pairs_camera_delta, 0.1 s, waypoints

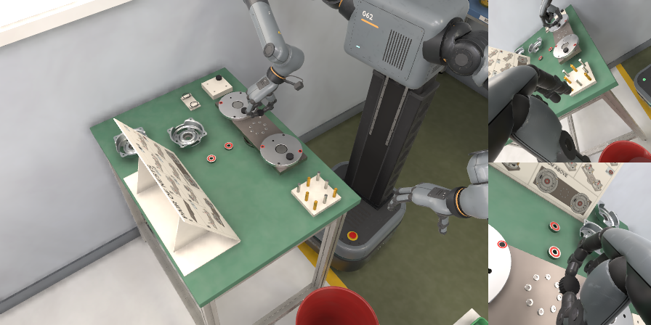R 53 -167 1429, 2 61 79, -94 27 -19, 9, tips 16 28 107, 25 63 109, 6 45 63, -14 42 57. L 428 124 1015, 3 62 78, 68 56 -47, 96, tips 17 13 122, 29 -106 123, 6 -107 125, -18 -107 121. Base. Camera 1124, -3 -62 -78

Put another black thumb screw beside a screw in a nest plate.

R: position x=+35 y=+63 z=-36 rotation rx=-1.3 ry=-21.6 rz=-28.1 grip=-9 thumb thumb_x=+1 thumb_y=+6 thumb_z=-2 index index_x=-1 index_y=-8 index_z=-4 middle middle_x=+0 middle_y=+0 middle_z=+1 ring ring_x=+0 ring_y=+0 ring_z=+0 | L: position x=+0 y=+0 z=+0 rotation rx=+0.0 ry=-0.3 rz=-0.2 | base forward=-1 left=+0 turn_left=+0.0
